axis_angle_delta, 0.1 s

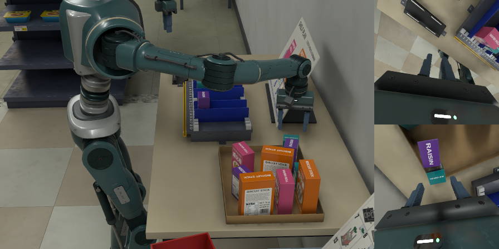R 565 -333 973, 0 0 -100, -90 44 0, 66. L 315 330 1102, 0 0 -100, 12 -99 0, 24. Base. Camera -88 -1566 1797, 21 83 -51, 97 -26 -3

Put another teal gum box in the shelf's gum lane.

right position: -0.1 -0.1 -2.3
left position: 0.0 0.0 0.0; rotation: -0.37 0.44 0.82 0.1
base: 0.0 0.0 0.0
